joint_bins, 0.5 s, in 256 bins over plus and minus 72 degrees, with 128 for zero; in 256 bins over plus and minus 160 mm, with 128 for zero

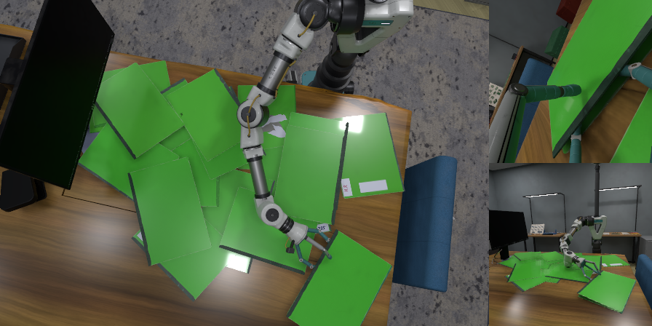R joints 58 33 -65 50 -31 41 -99, 835 -100 46, 53 80 -29, -15 -25 -96, 66, tips 0 10 192, 47 37 198, -36 32 200. Torso joints 263. Base. Camera 827 -429 1418, -25 1 -97, 0 100 1

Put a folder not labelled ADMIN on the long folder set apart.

145 136 107 135 111 126 159 114 128 80 134 124 118 129 123 118 128 128 128 128 128
